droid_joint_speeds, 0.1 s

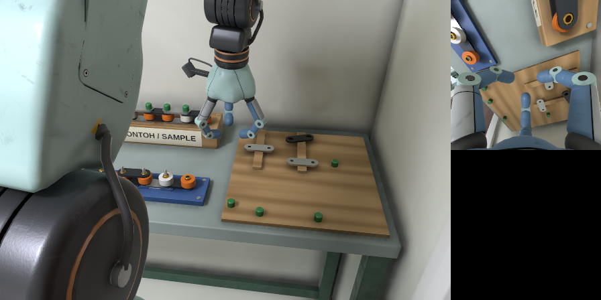R joints 9 25 109 6 37 37, 459 -63 930, 4 3 -100, 64 -77 0, 41, tips 0 -29 132, 25 14 133, -25 14 133. Torso joints 285. Base. Camera -169 -153 1326, 81 13 -57, 15 -99 -1

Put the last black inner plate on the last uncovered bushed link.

[0.35, 0.36, -0.61, 0.07, 0.28, -0.53, 0.71, 0.000, 0.000, 0.000, 0.000, 0.000, 0.000, 0.000, 0.000, 0.000, 0.000, 0.000, 0.000, 0.00]
